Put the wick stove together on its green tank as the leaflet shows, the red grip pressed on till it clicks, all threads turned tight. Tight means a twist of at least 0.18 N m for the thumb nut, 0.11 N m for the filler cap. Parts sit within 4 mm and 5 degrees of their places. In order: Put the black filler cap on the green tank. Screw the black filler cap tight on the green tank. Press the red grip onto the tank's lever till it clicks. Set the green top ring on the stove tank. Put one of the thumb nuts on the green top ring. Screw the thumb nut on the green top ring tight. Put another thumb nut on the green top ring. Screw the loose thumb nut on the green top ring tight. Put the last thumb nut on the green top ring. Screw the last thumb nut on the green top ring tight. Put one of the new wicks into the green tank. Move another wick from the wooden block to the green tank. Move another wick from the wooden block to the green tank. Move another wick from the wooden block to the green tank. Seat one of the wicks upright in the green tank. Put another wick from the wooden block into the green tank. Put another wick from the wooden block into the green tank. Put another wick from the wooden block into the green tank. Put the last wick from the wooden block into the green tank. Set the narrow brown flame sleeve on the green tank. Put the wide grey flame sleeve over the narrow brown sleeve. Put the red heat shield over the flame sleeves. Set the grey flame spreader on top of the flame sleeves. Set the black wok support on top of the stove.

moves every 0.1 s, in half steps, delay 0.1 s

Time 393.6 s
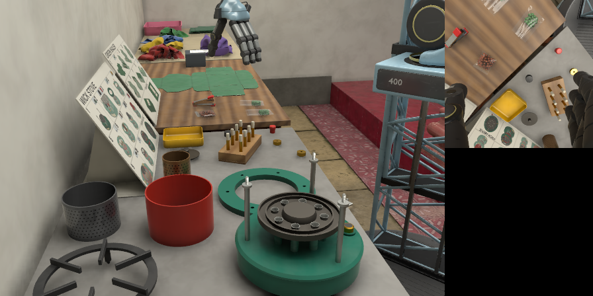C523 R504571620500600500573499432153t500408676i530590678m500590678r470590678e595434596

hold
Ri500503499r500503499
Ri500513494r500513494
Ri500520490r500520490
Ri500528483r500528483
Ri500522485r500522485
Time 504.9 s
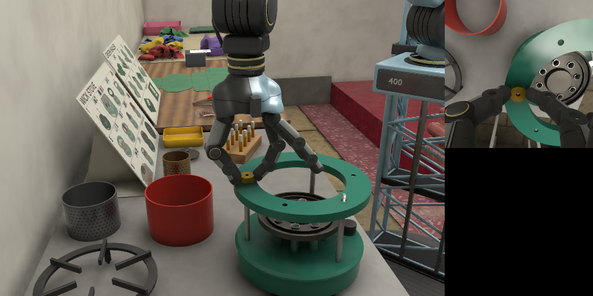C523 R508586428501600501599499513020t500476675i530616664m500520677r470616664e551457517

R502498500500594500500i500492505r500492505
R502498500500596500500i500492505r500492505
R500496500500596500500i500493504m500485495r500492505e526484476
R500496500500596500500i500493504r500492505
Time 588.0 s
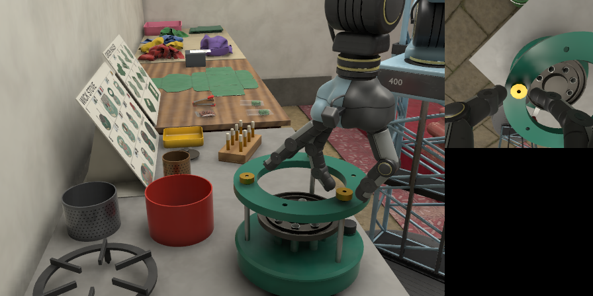C523 R546584410499600500417499555035t500470676i530624657m500527678r470624657e610441475

R500500502500404500500
R500500502500404500500
R498500502500404500500
R498498500498404500500e457498530
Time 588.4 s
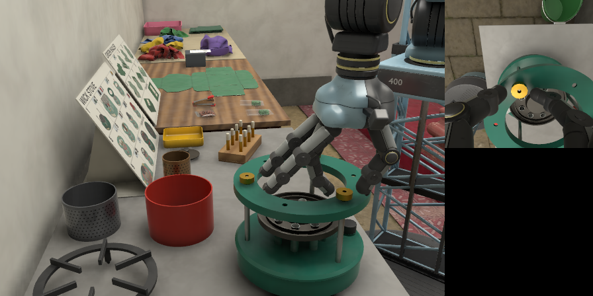C523 R546584411499600499401499489035t500470676i530625657m500527678r470624657e603440481

R500498500498406500500
R500498502500406500500
R500500500500404500500
R498500500500404500500
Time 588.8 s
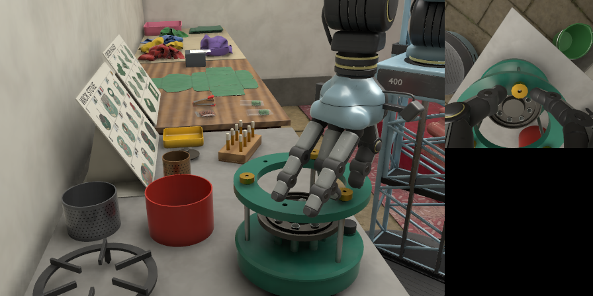C523 R546584411500600499430499428035t500470676i530625657m500527678r470624657e595440486

R498500502500404500500
R500500500500404500500
R500500500500404500500
R500500502500406500500
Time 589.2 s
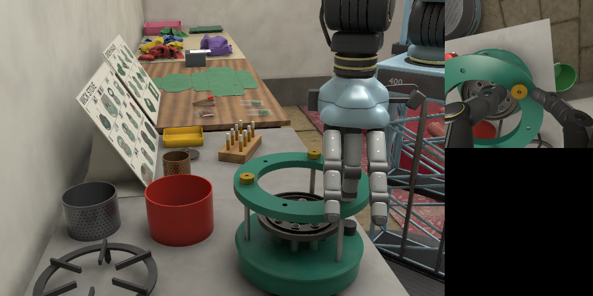C523 R546584410501600499493499400035t500470676i530625657m500527678r470624657e588441491

R500500500500406500500
R500500498500404500500
R498502500500404500500
R500502502500404500500
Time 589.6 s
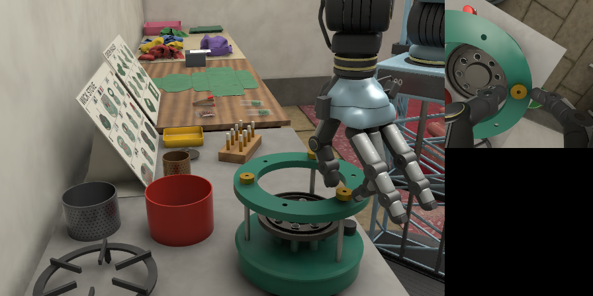C523 R546584410502600500558499418035t500470676i530625657m500527678r470624657e581443495

R500502500498404500500
R500504498498404500500
R500508500500406500500
R502510500500406500500
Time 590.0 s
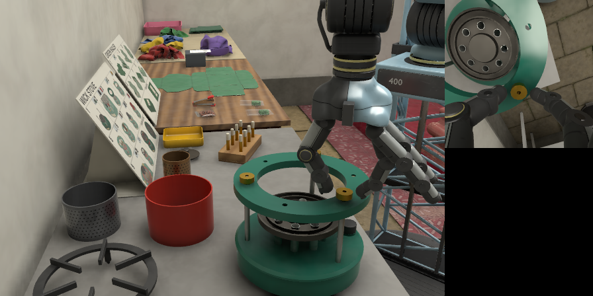C523 R546584410502600500594498466035t500470676i530625657m500527678r470624657e573445499

R502508500500412500500t500503500m500498500
R500506502500428500500t500506500m500496500
R498502500500450502500e476514514
Rm500496500
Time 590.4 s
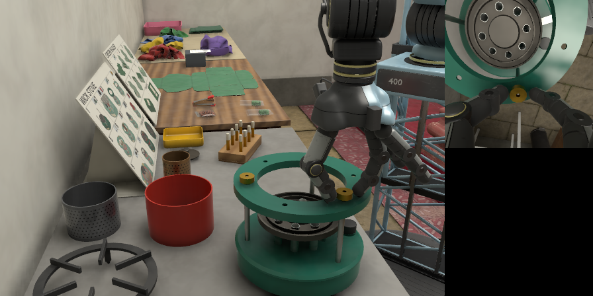C523 R546586410501600501595498532029t500473676i530625657m500525678r470624657e566449502

R500500500498494500500t500504500m500496500
Rt500504500m500496500
Rt500499500m500499500
R502500500500514500500t500504499i500498502m500494498r500499501
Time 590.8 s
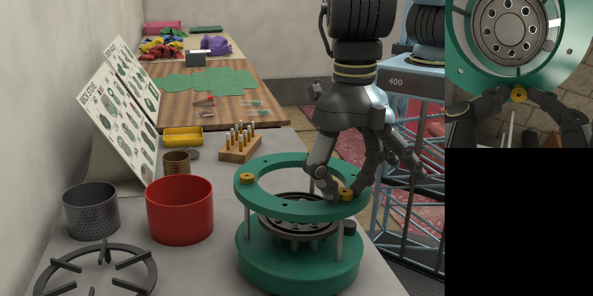C523 R546586410501600500593499537023t500476676i530625657m500522678r470624657e564450504

R502500500500542500500t500508497i500493506m500488496r500493506
R502498498500570500500t500512496m500484494
R502498498500588500500i500492506r500492506
R502498498500596500500t500512496i500492506m500485494r500492506
